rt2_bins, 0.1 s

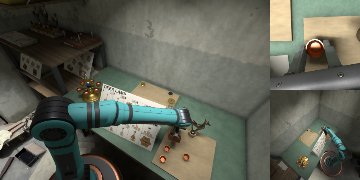R 452 -533 57, 40 -5 -91, -12 -99 0, 35. Camera -76 -372 805, 72 16 -67, 24 -97 2

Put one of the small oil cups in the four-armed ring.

0 126 128 146 129 129 130 201
